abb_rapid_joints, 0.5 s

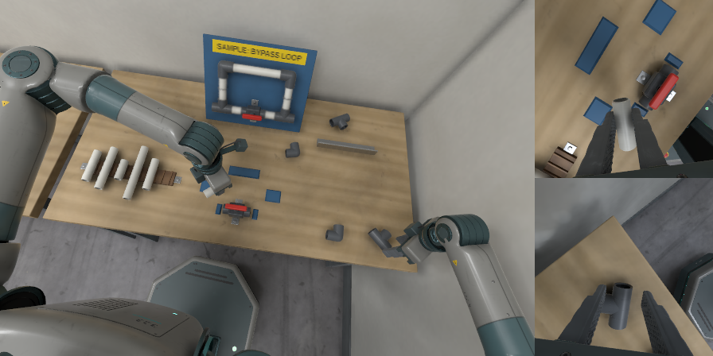R joints 78 94 -83 110 -91 85 -33, 407 -608 64, 0 0 -100, -76 66 0, 52. L joints 98 11 -95 114 -84 83 -122, 455 -49 108, -1 0 -100, -70 -72 0, 24. Torso joints 655. Base. Camera 232 -206 819, 37 2 -93, 21 -98 6
T_ROB_R: MoveAbsJ [78.0,94.0,-82.8,110.4,-91.1,85.2,-32.6], vmax, fine, tool0;
T_ROB_R: g_MoveTo 51.7;
T_ROB_L: MoveAbsJ [97.7,10.6,-95.4,113.8,-84.5,83.4,-121.7], vmax, fine, tool0;
T_ROB_L: g_MoveTo 23.7;
Set_torso [655.4];
Set_base [0.0,0.0,0.0];

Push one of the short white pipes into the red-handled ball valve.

T_ROB_R: MoveAbsJ [78.0,94.0,-82.8,110.5,-91.1,85.3,-32.5], vmax, fine, tool0;
T_ROB_L: MoveAbsJ [96.2,-4.1,-93.5,102.0,-84.7,84.8,-143.3], vmax, fine, tool0;
T_ROB_L: g_MoveTo 0.0;
